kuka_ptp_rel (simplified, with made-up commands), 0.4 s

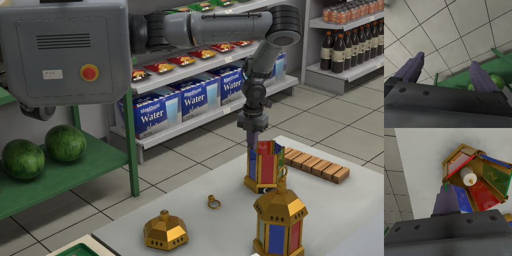R joints 62 106 -105 116 -48 -10 -49, 190 -543 137, 0 0 -100, -57 -82 0, 2. L joints 30 -12 -29 78 15 -109 16, 535 -2 199, 0 0 -100, 0 100 0, 94. Torso joints 529. Base. Camera -1435 -239 998, 90 -5 -43, -7 -100 -3

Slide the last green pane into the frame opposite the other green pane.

R: PTP_REL {A1 -0.17, A2 -0.39, A3 -0.30, A4 -0.23, A5 0.49, A6 -0.13, A7 0.05}
R: GRIP(0.0)
